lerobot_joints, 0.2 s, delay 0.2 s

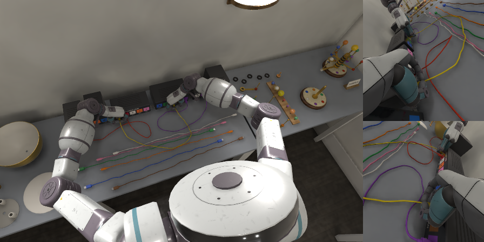R joints 75 37 -73 76 93 -60 -60, 750 -144 31, 3 -8 -100, 7 99 -8, 0, tips 24 49 134, 29 67 137, 9 55 78. L joints 65 39 -55 73 94 -67 -70, 753 211 35, 4 -3 -100, -8 100 -3, 0, tips 26 -48 133, 29 -67 135, 9 -54 83. Torso joints 519. Base. Camera 52 148 1269, 42 -21 -88, -33 -94 7
{"right_j1.pos": 75.4, "right_j2.pos": 37.3, "right_j3.pos": -72.9, "right_j4.pos": 75.6, "right_j5.pos": 93.3, "right_j6.pos": -59.8, "right_j7.pos": -59.5, "right_grip.pos": 0, "right_thumb_x.pos": 24.1, "right_thumb_y.pos": 49.2, "right_thumb_z.pos": 133.7, "right_index_x.pos": 29.1, "right_index_y.pos": 66.6, "right_index_z.pos": 136.6, "right_middle_x.pos": 9.1, "right_middle_y.pos": 55.5, "right_middle_z.pos": 78.4, "left_j1.pos": 65.3, "left_j2.pos": 39.1, "left_j3.pos": -54.6, "left_j4.pos": 72.6, "left_j5.pos": 93.8, "left_j6.pos": -67.3, "left_j7.pos": -69.9, "left_grip.pos": 0, "left_thumb_x.pos": 25.9, "left_thumb_y.pos": -47.7, "left_thumb_z.pos": 132.7, "left_index_x.pos": 28.7, "left_index_y.pos": -67.4, "left_index_z.pos": 135.4, "left_middle_x.pos": 8.7, "left_middle_y.pos": -54.5, "left_middle_z.pos": 83.1, "t1.pos": 518.7, "forward.pos": 0.0, "left.pos": 0.0, "turn_left.pos": 0.0}

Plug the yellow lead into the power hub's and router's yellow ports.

{"right_j1.pos": 75.4, "right_j2.pos": 37.2, "right_j3.pos": -72.6, "right_j4.pos": 76.2, "right_j5.pos": 91.0, "right_j6.pos": -57.0, "right_j7.pos": -60.9, "right_grip.pos": 0, "right_thumb_x.pos": 26.2, "right_thumb_y.pos": 64.0, "right_thumb_z.pos": 125.7, "right_index_x.pos": 30.2, "right_index_y.pos": 52.7, "right_index_z.pos": 127.6, "right_middle_x.pos": 9.1, "right_middle_y.pos": 55.5, "right_middle_z.pos": 78.3, "left_j1.pos": 63.5, "left_j2.pos": 38.9, "left_j3.pos": -52.2, "left_j4.pos": 71.9, "left_j5.pos": 95.6, "left_j6.pos": -64.5, "left_j7.pos": -75.8, "left_grip.pos": 0, "left_thumb_x.pos": 25.9, "left_thumb_y.pos": -58.8, "left_thumb_z.pos": 126.8, "left_index_x.pos": 29.7, "left_index_y.pos": -55.4, "left_index_z.pos": 128.5, "left_middle_x.pos": 8.7, "left_middle_y.pos": -55.5, "left_middle_z.pos": 81.1, "t1.pos": 519.2, "forward.pos": -0.2, "left.pos": 0.0, "turn_left.pos": 0.0}
